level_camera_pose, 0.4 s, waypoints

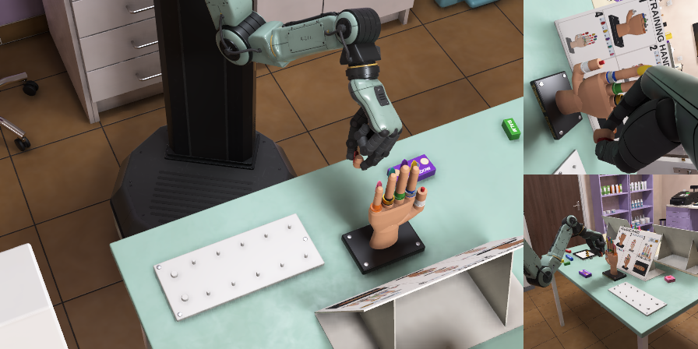R 217 1365 1089, -36 87 -35, 70 0 -71, 6, tips 20 37 148, 21 71 150, 9 54 75, -14 52 67. Base. Camera 1562, 1 79 61, 100 -1 0
R554841522464587465570500429006t500500500i500500500m500500500r500500500 B500500500

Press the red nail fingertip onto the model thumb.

R579838523452587486529500404000t501512496i502488496
